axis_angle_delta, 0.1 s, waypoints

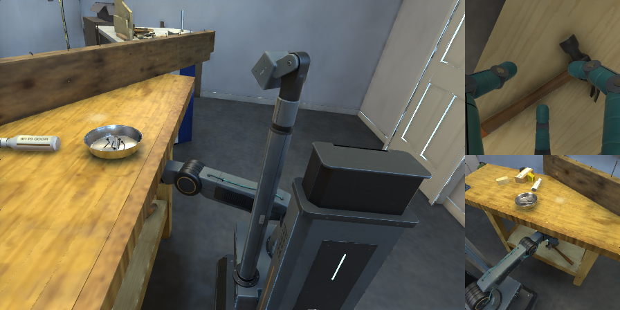R 203 643 400, -15 -10 -98, -6 99 -9, 68, tips 0 -42 147, 37 21 147, -37 21 146. Camera -622 308 1339, 85 -6 -52, 0 -99 12

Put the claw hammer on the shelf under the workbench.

position: 1.9 -2.8 -0.3; rotation: -0.53 0.80 -0.28 5.9; gripper: 6.9; thumb: 0.0 0.0 0.0; index: 0.0 0.0 0.0; middle: 0.0 0.0 0.0
